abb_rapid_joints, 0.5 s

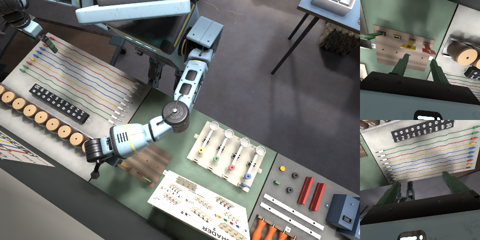R joints 144 67 -84 115 -62 115 -125, 362 -338 381, 0 0 -100, 0 -100 0, 110. L joints 118 15 -98 60 99 -87 43, 620 118 169, -1 0 -100, -1 -100 0, 56. Torso joints 443. Base. Camera 584 440 1107, -27 -15 -95, -48 88 0
T_ROB_R: MoveAbsJ [144.2,66.8,-84.2,115.0,-61.7,115.2,-124.7], vmax, fine, tool0;
T_ROB_R: g_MoveTo 110.0;
T_ROB_L: MoveAbsJ [118.3,15.0,-98.3,59.6,98.6,-87.3,43.3], vmax, fine, tool0;
T_ROB_L: g_MoveTo 56.0;
Set_torso [442.9];
Set_base [0.0,0.0,0.0];

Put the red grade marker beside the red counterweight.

T_ROB_R: MoveAbsJ [144.2,66.8,-84.1,115.0,-61.7,115.2,-124.7], vmax, fine, tool0;
T_ROB_L: MoveAbsJ [115.7,9.7,-98.1,53.3,97.2,-85.9,42.4], vmax, fine, tool0;
Set_base [-0.2,0.1,0.0];
